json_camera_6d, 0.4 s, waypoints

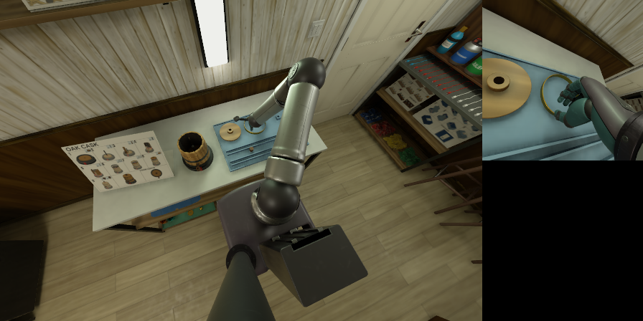R 68 -214 1026, -1 43 90, 10 -90 43, 17, tips 15 31 124, 21 62 125, 4 63 125, -13 63 122, -27 65 110. Base. Camera 919, 0 -43 -90
{"arm": {"position": [0.068, -0.214, 1.026], "rotation": [-0.995, -0.089, 0.036, 0.096, -0.896, 0.433], "gripper": 0.017, "thumb": [0.015, 0.031, 0.124], "index": [0.021, 0.062, 0.125], "middle": [0.004, 0.063, 0.125], "ring": [-0.013, 0.063, 0.122], "little": [-0.027, 0.065, 0.110]}, "base": [0.000, 0.000, 0.000]}

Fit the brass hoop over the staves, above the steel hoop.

{"arm": {"position": [0.069, -0.188, 1.086], "rotation": [-0.995, -0.090, 0.037, 0.097, -0.896, 0.433], "gripper": 0.016, "thumb": [0.015, 0.031, 0.124], "index": [0.021, 0.062, 0.125], "middle": [0.004, 0.063, 0.125], "ring": [-0.013, 0.064, 0.122], "little": [-0.027, 0.064, 0.110]}, "base": [0.000, 0.000, 0.000]}
